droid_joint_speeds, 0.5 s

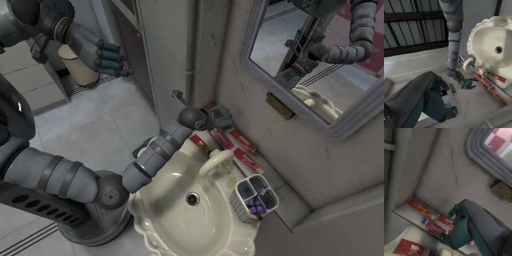R joints 52 43 -36 75 48 -58 16, 619 -283 956, 18 8 -98, 98 1 18, 22, tips 15 21 124, 16 73 125, 6 43 74, -10 40 66, -21 39 60. L joints 91 13 -61 120 -127 78 167, 405 -119 1195, 83 -11 -55, 13 99 0, 28, tips 15 -17 124, 15 -76 125, 6 -44 74, -10 -41 66, -21 -39 59. Torso joints 748. Camera 301 -571 1554, 33 45 -83, 83 -55 3

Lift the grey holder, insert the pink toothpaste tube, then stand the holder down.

[0.12, -0.29, -0.06, -0.56, 0.10, 0.19, -0.33, 0.76, 0.000, -0.002, 0.000, 0.000, 0.000, 0.000, 0.000, 0.000, 0.000, 0.000, 0.000, 0.000, 0.000, 0.000, 0.000, -0.02, -0.01, -0.02, -0.02, -0.03, -0.02, -0.01, 0.70, 0.000, 0.000, 0.000, 0.000, 0.000, 0.000, 0.000, 0.000, 0.000, 0.000, 0.000, 0.000, 0.000, 0.000, 0.000, 0.000]
